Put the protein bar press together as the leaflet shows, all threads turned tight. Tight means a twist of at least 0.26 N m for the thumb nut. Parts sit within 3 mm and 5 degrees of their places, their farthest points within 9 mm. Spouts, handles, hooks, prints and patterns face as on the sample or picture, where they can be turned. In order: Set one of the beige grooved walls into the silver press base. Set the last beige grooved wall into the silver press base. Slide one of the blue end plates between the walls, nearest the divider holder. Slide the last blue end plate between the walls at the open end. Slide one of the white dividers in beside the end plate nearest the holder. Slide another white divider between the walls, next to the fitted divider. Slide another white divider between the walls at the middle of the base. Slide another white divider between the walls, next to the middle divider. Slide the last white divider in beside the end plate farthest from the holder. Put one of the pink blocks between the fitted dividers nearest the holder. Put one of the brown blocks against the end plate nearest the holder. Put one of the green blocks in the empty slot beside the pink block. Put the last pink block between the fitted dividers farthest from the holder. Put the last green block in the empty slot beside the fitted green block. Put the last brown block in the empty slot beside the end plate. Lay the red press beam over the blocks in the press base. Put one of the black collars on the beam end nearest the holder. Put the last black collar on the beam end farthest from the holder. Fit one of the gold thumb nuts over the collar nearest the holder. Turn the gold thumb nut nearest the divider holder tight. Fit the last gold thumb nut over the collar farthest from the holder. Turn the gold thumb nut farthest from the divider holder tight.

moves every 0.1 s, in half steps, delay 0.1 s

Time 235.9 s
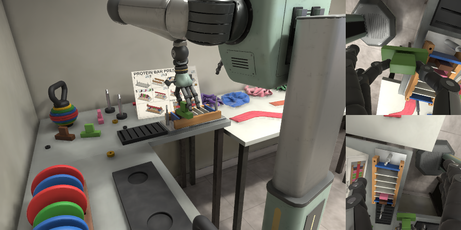C523 R575572552500600500565500424126t500425645i523574647m500574647r477574647e643472548 L513593503504600494443507581035t500527645i523421645m500474646r477422645e461490459

L517494507
L504498501502498498500
hold
L499498496500500500500
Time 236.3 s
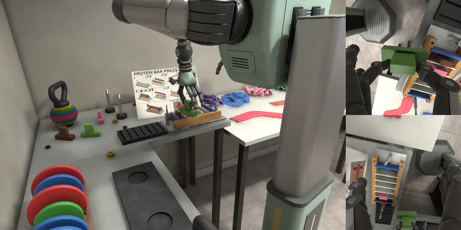C523 R575572551500600500565500424126t500425645i523574647m500574647r477574647e643472548 L516592504504600494439507579035t500527645i523421645m500474646r477422645e464489462

hold
hold
hold
L499498496
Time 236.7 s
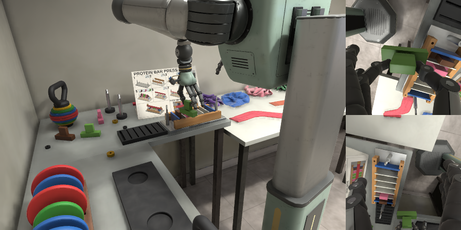C523 R575572551500600500565500424126t500425645i523574647m500574647r477574647e643472548 L516592504504600494439507579035t500527645i523421645m500474646r477422645e465489462

R499496494 L495498493
R497496493
hold
hold
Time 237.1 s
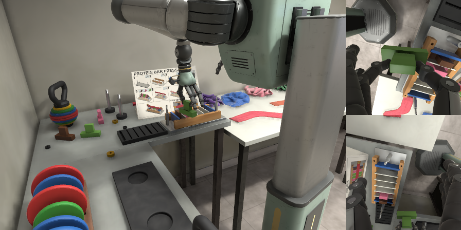C523 R574571551500600500565500424126t500425645i523574647m500574647r477574647e643472548 L516592504504600494439507579035t500527645i523421645m500474646r477422645e464489462

hold
B501501499
B506505491
B517512476
B529520459
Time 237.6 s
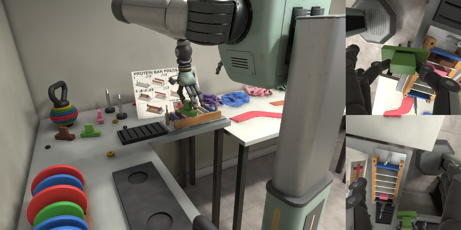C523 R575571551500600500565500424126t500425645i523574647m500574647r477574647e643472547 L516592505504600494440507580035t500527645i523421645m500474646r477422645e463489463

B539527445
B545530437
B546530435
B545529437
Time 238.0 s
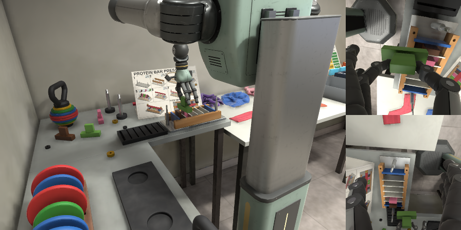C523 R577572558500600500552500415126t500425645i523574647m500574647r477574647e644471544 L511592521503600493453507588035t500527645i523421645m500474646r477422645e454489487

B539526444
B529520457
L505496493 B518512473
hold
